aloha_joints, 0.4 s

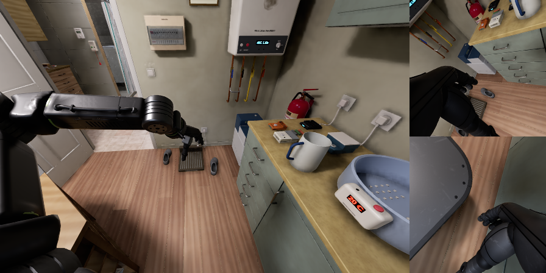R joints 1 14 -109 22 -35 -18 141, 41 -261 354, -48 -8 -87, 87 -2 -48, 81, tips 13 -10 103, 18 89 104, 3 90 105, -11 90 102, -24 88 86. L joints 127 59 -117 129 77 -60 58, 460 169 1049, 0 -1 -100, -96 29 0, 81, tips 13 10 103, 18 -89 104, 3 -90 105, -11 -90 102, -24 -88 86. Torso joints 692. Base. Head 17 37. Camera 133 25 1377, 76 23 -60, 29 -96 0
[2.223, 1.034, -2.045, 2.251, 1.350, -1.044, 1.004, 1.00, 0.013, 0.010, 0.103, 0.018, -0.089, 0.104, 0.003, -0.090, 0.105, -0.011, -0.090, 0.102, -0.024, -0.088, 0.086, 0.012, 0.253, -1.899, 0.379, -0.613, -0.310, 2.468, 1.00, 0.013, -0.010, 0.103, 0.018, 0.089, 0.104, 0.003, 0.090, 0.105, -0.011, 0.090, 0.102, -0.024, 0.088, 0.086, 0.692, 0.000, 0.000, 0.000, 0.299, 0.649]

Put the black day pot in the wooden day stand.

[2.223, 1.036, -2.046, 2.251, 1.350, -1.043, 1.001, 1.00, 0.013, 0.010, 0.103, 0.018, -0.089, 0.104, 0.003, -0.090, 0.105, -0.011, -0.090, 0.102, -0.024, -0.088, 0.086, 0.013, 0.255, -1.900, 0.384, -0.603, -0.313, 2.458, 1.00, 0.013, -0.010, 0.103, 0.018, 0.089, 0.104, 0.003, 0.090, 0.105, -0.011, 0.090, 0.102, -0.024, 0.088, 0.086, 0.692, 0.102, 0.035, 0.166, 0.299, 0.649]
